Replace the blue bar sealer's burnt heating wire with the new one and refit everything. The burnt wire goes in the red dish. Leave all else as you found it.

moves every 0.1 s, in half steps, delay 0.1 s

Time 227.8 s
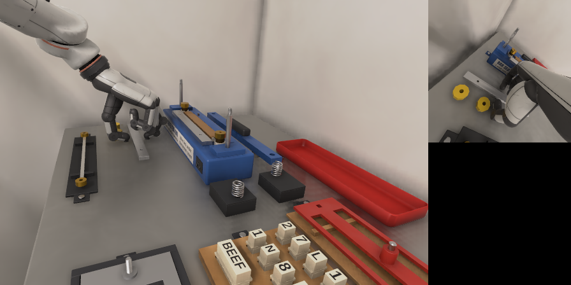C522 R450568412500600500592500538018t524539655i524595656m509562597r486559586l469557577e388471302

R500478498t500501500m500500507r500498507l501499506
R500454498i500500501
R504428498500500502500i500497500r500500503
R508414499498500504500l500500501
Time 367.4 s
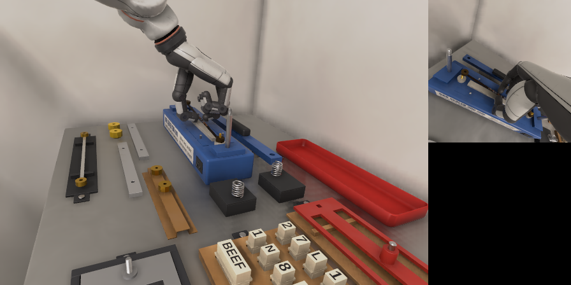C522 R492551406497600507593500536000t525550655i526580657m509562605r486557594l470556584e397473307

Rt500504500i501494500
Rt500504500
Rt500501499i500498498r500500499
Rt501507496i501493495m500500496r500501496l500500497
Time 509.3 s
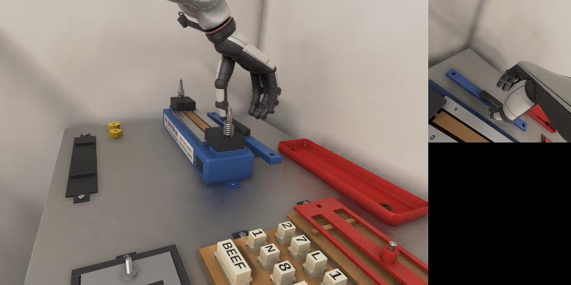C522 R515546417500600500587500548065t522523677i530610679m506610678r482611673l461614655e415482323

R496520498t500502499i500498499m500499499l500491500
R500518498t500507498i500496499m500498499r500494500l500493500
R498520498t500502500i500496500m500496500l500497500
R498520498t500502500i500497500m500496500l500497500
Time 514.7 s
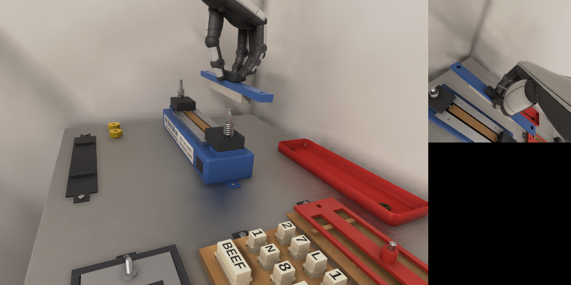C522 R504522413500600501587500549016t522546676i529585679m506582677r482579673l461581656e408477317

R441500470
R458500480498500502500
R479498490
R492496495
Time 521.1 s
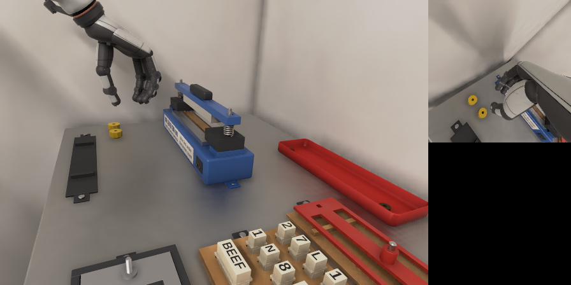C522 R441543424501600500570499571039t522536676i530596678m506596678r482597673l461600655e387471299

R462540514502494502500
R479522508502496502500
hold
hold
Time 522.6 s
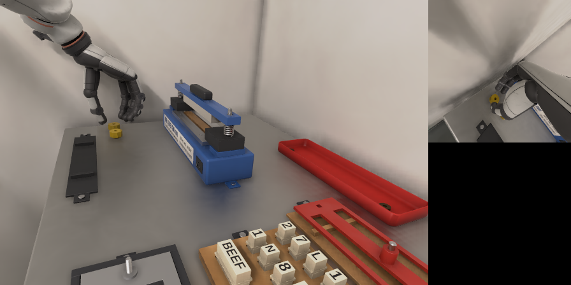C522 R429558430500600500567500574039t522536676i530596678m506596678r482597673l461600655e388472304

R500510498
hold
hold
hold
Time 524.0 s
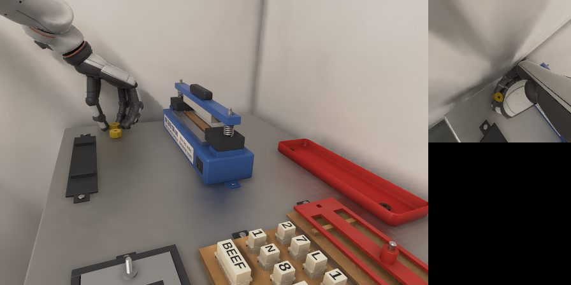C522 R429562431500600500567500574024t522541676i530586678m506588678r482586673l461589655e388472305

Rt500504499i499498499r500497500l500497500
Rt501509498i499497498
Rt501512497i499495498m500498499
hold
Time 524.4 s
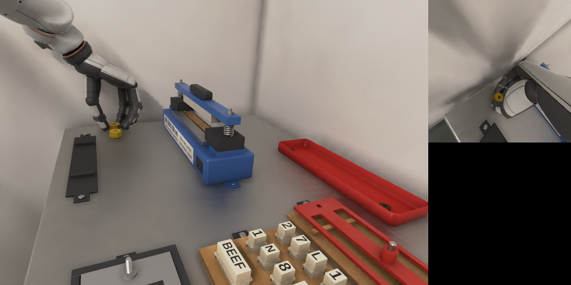C522 R429562431500600500567500574023t522543676i530586678m506588678r482582673l461585655e388472305

Ri500493499m500496499
Ri500493498
hold
Rm500496498
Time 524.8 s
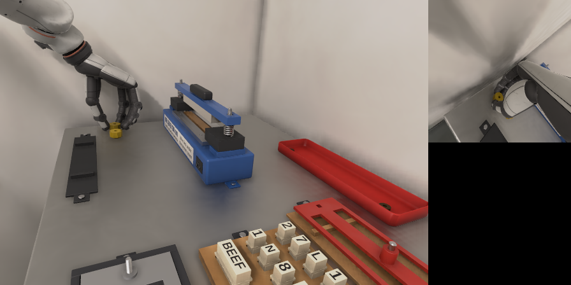C522 R429562431500600500567500574022t522544676i530585678m506588678r482582673l461585655e388472305

hold
R500496498
R500482498
R502462498
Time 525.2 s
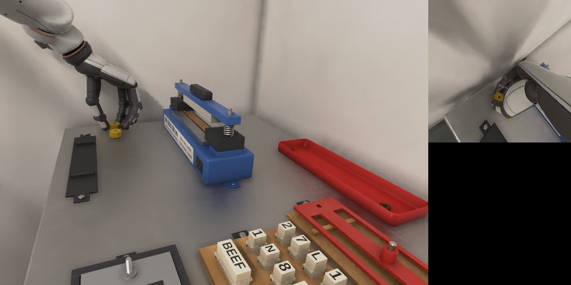C522 R429561431500600500567500574022t522543676i530585678m506588678r482582673l461585655e388472305

R506440499
R508424501
R508412501
R512404503
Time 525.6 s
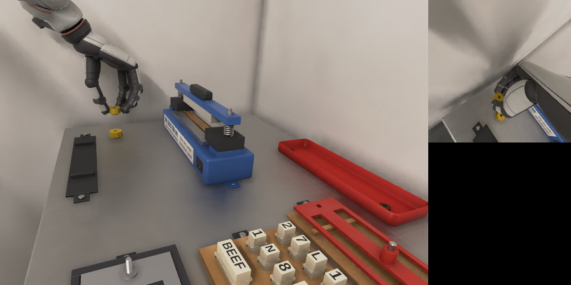C522 R430548431500600500567500574022t522543676i530585678m506588678r482582673l461585655e388471303

R520400504
R532408505500502500500
R553428511
R575448516500502500500
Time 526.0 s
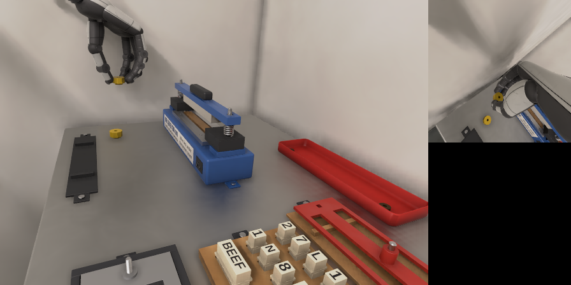C522 R436528432500600501568500574022t522543676i530585678m506588678r482582673l461585655e388472304

R589474517500504502500
R597490518500506500500
R596500520
R591502519502504498500
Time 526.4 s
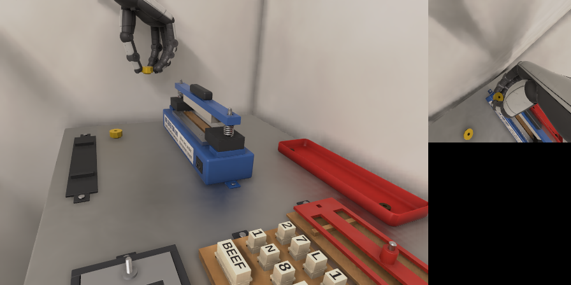C522 R455523437499600499570501572022t522543676i530585678m506588678r482582673l461585655e394474314

R581504518
R564508519
R549508515
R535506512
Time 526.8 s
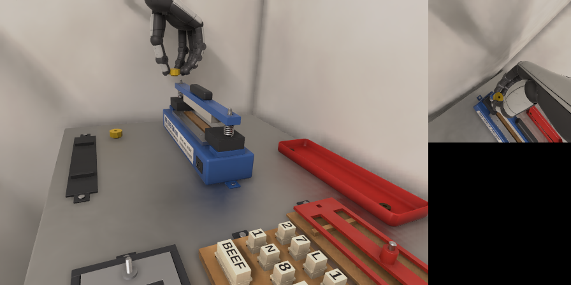C522 R471524441499600500571501571022t522543676i530585678m506588678r482582673l461585655e402478324

R518502506
R506500501
hold
hold
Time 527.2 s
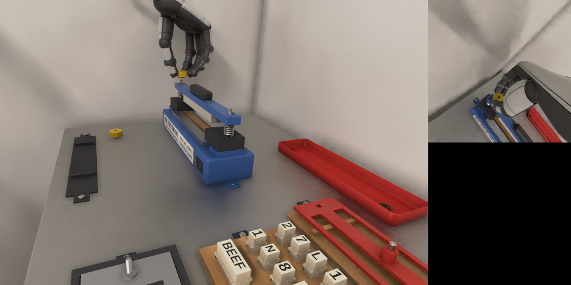C522 R475525443500600500571500571022t522543676i530585678m506588678r482582673l461585655e405480327

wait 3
R498498498
R496502498
R496506498
R500506498
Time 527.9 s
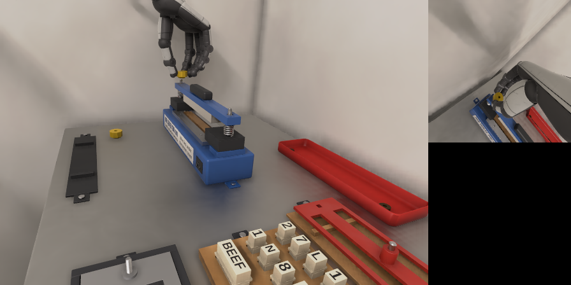C522 R475526443500600500571500571022t522543676i530585678m506588678r482582673l461585655e404480327

R502508498
R500510496
R498510496
hold
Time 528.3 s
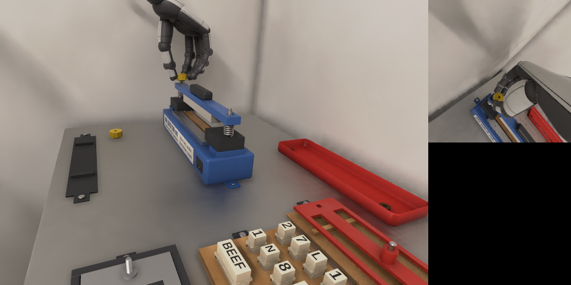C522 R475528443500600500571500571022t522543676i530585678m506588677r482582673l461585655e404479326

hold
Rt500507499i500496499m500498499
Rt500502500i500499500m500499500
R502500496t500499500i500501500m500501500r500501500l500501500
Rt500499500i500501500m500501500r500502500l500502500
Rt500498500i500502500m500502500r500503500l500503500
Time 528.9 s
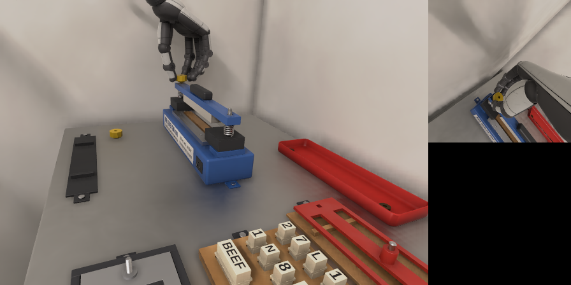C522 R475528443500600500571500571024t522542676i530586678m506588677r482582673l461585655e404479326

Rt500498500i500503500m500503500r500503500l500503500
Rt500496500i500507500m500505500r500506500l500507500
Rt500496500i500507500m500505500r500511500l500511500
Rt500498500
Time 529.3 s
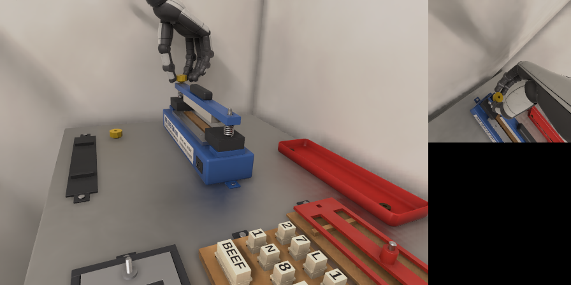C522 R475529443500600500571500571032t522538676i530591678m506592677r482588673l460591655e404479326

Rt500501500
Rt500501500
hold
R500498498
R502498498
R502498502
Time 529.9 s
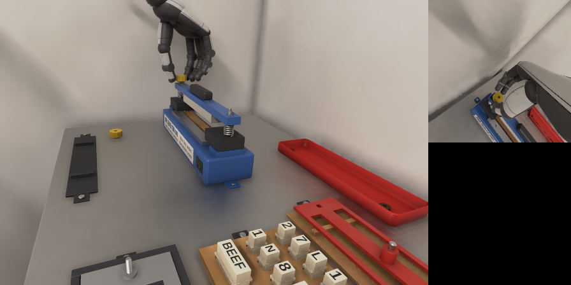C522 R475529443500600500571500571036t522538676i530594678m506595677r482596673l460598655e404479326

R498498520i500501500
R487498533
R452500517
R433498485t500502500
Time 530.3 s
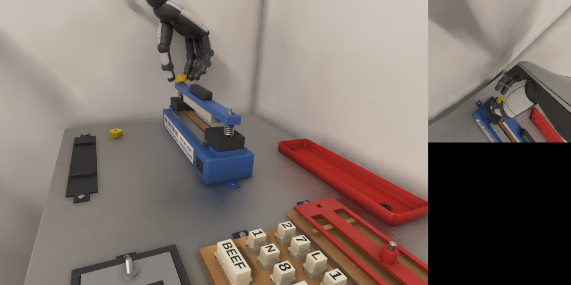C522 R473529448500600500571500571037t522537677i530595678m506595677r482596673l460598655e405481330

R475494453500500500500
R531498435
R564500426r501489497
R566502440m499486498
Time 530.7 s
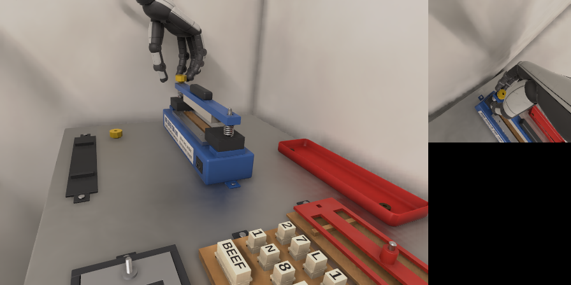C522 R471528439500600501570499572044t522538677i532601679m506606680r482597673l460598655e401477322

R560504488i497488498m500491498r500499500
R536502542i498489498m500499500r500501501
R491502569i499498500
R445500567
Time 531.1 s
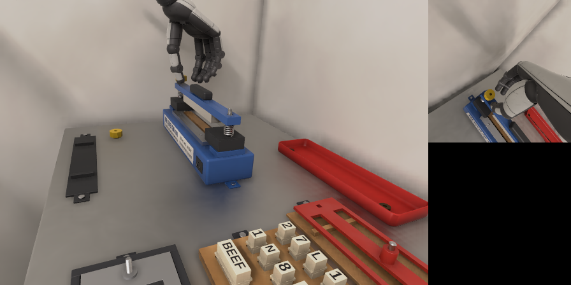C522 R481529441499600500571501571034t521537677i529593677m506593677r482595673l460599655e406480325

R412496533i501502500m500501500
R418496496t506509499
R472496455t501503499
R531498433t500501500
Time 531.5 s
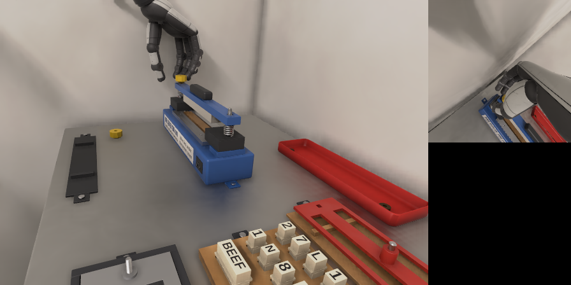C522 R466529445501600500571500571036t522538677i530595678m506596678r482604675l460599655e402479327

R564502424r501489497
R566504440t500499500m499486497
R560504488498504502500i497488499m500491498r500499500
R538500540i498489499m500499500r500501501
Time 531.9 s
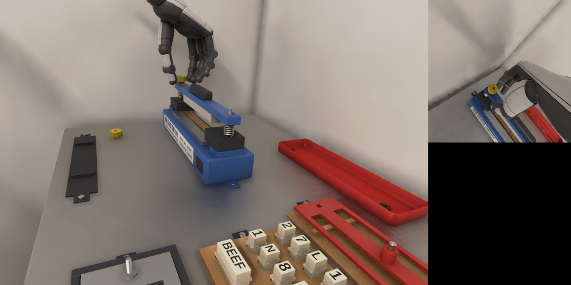C522 R478529434500600501570500571037t522538677i530598678m506594677r483595672l460599655e402477320

R491502569i500498500
R445502567i500501500
R412496533m500501500
R420496494t506509499i500501500
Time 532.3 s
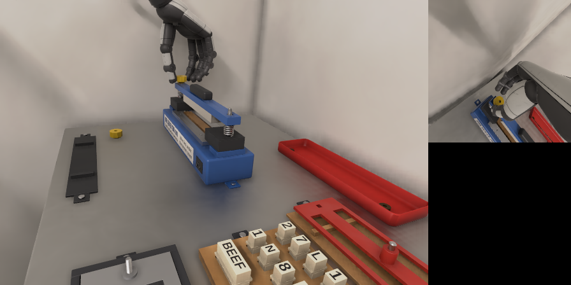C522 R473529447499600500571501571039t520534677i530594678m506594678r483596673l460599655e406482330

R477496453t501503500
R531498433t500501500
R562502426t499499500r500489497
R569502439m499486497
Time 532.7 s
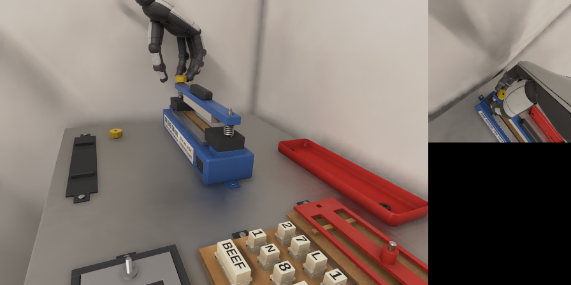C522 R471528440501600501570499572044t522539676i531601679m506606680r483597673l460599655e401477322

R560504488i498488498m500491498r500499500
R536502542i499490498m500499500r500501500
R491502569i500498500
R445500565i500501500r500501500
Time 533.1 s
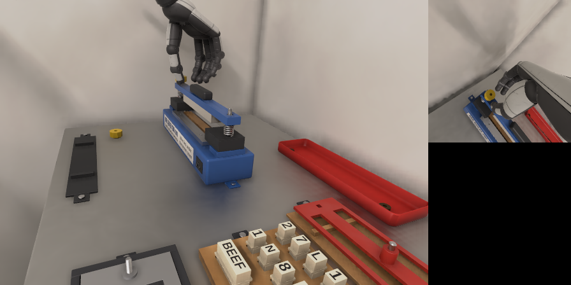C522 R481529441499600500571501571035t521537676i530593677m505594677r482595672l460599655e406480325

R412496531m500501500
R420496494t506509499i500501500
R475496453t502503500
R531498433t500501500
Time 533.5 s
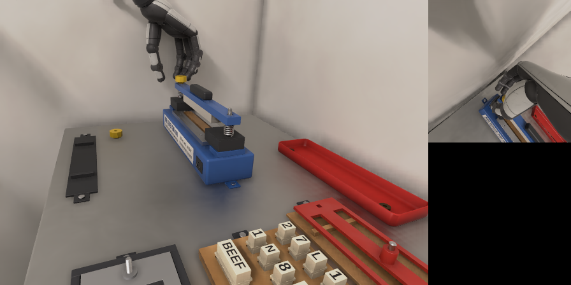C522 R466529445501600500571500571036t522538676i530595678m505596678r482604674l460599655e402479327

R564500424r500489498
R569500439m499485497
R562502486i498489498m501489497r500499500
R536500542i499490498m500498499r500501500
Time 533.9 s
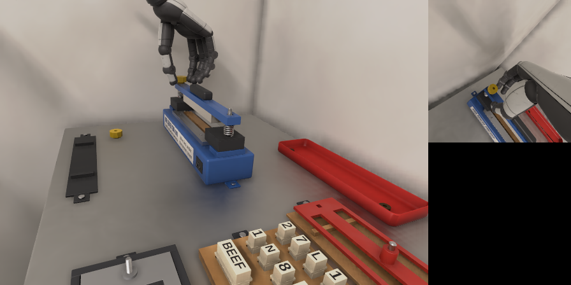C522 R478529434500600500571500571036t521538676i530598678m505594678r482595672l460599655e402477320

R491502569i500498500m500502500
R445500565i500500501m500503501
R414496532i500502501
R420496494t507509499i500501500
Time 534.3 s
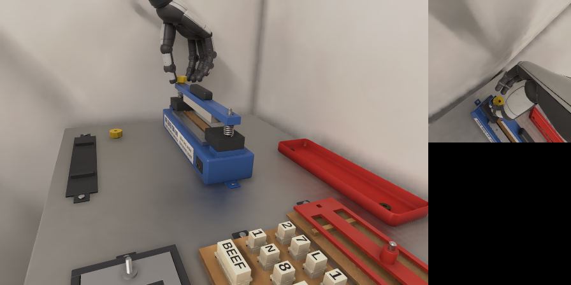C522 R473529447499600500571501571039t519534677i530594678m506595678r482596672l460599655e406482330

R477496453t502502500
R531498435
R564502426t499499500r501489498
R569502439m499486497
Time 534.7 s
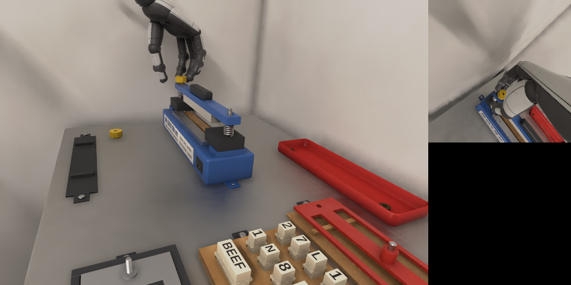C522 R471529440501600501570499572044t522538676i531600679m506606680r482597673l460599655e401477322

R562504486i498489498m500490497r500499500
R543502531i499490498m500498499r500501500
R516502522i500498500m500501501
R495498491i500501500
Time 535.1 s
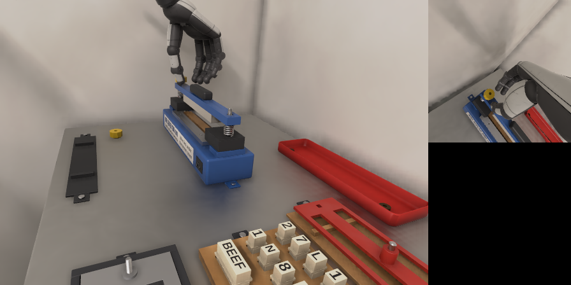C522 R482530439499600500571501571034t521538676i530594677m506593677r482595672l460599655e406479325

R490496483m500502501
Ri500501500
hold
hold
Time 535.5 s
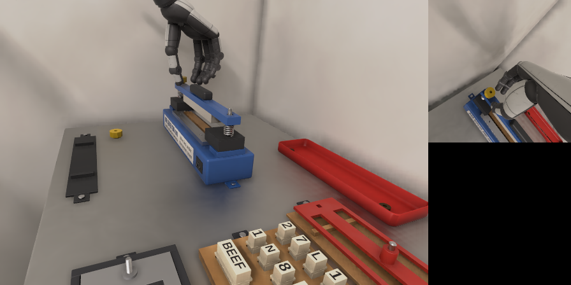C522 R480530437500600500571500570036t521538676i530595678m506595678r482596672l460599655e405479324

hold
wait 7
R507498509
R510498523
R481500544
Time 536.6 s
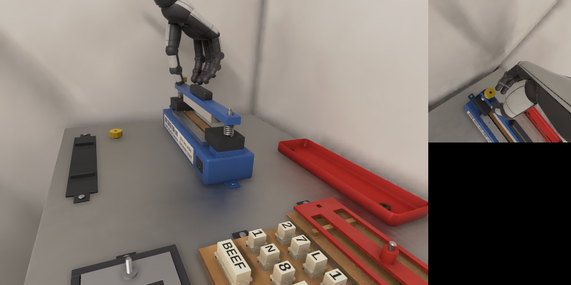C522 R481529438500600500571500570036t521538676i530595678m506595678r482596672l460599655e406479325

R444498557
R414496535
R413498501t508510500
R466496458t502504500
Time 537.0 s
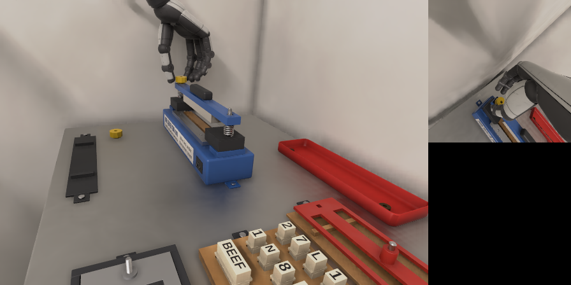C522 R472530447499600499571501571039t520535677i530595678m506596678r482596672l460599655e404481330

R527496434t500501500
R562500428r500490498
R569502437m499486497r500495499
R562504482i498490499m500489497r500499500
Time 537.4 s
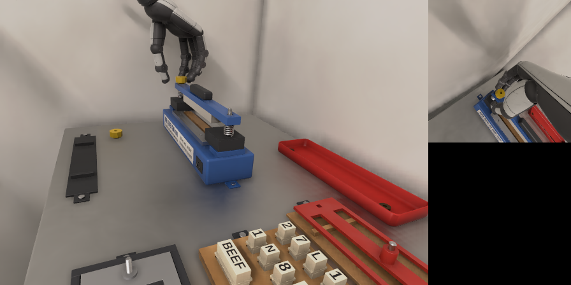C522 R472529439500600501570499571043t522538677i532604679m506602680r482596672l460599655e401477321

R539502536i499490499m500498499r500501500
R495502568i500498500m500502500
R449500567
R414496535i500502500
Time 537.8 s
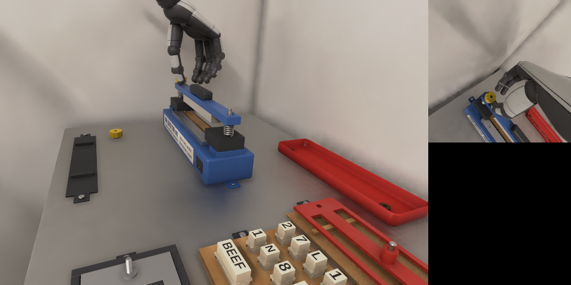C522 R480530442499600499571501571037t516535677i530593678m506594677r482596672l460599655e407481328

R414498499t510510499i500501500
R468496459t503503500
R527496434t500501500
R562500428t499499500r501490498
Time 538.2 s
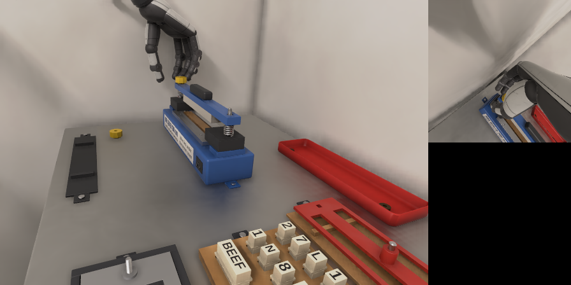C522 R466529445501600500571499571037t523539676i530595678m506599679r482605674l460599655e401478325

R571502433m498486497r501494499
R573502475m500484496r500499500
R551502527i496486498m500495499
R495500568i499497499m500501500
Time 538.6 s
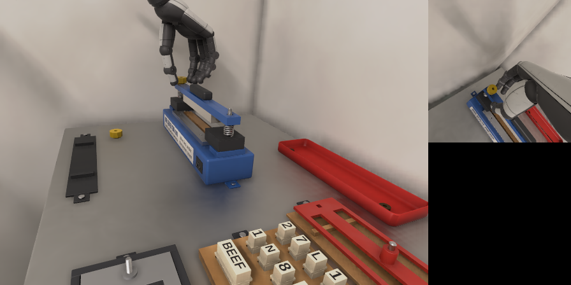C522 R479529435500600501570500571036t522538676i530597678m506593677r482594672l460599655e404478321

R447500567m500503501
R414496535i501501500
R409496503t512508500
R470496461t503504500
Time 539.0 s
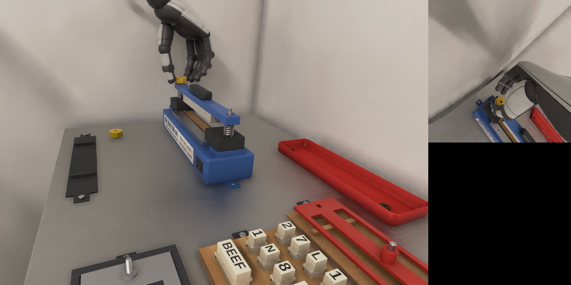C522 R471530447499600499571501571038t519535677i529594678m506595678r482595672l460599655e404481329

R527498436t500501500
R562502426r501489498
R580502428m498490498r501490498
R575502473i498499500m499483496r501498500
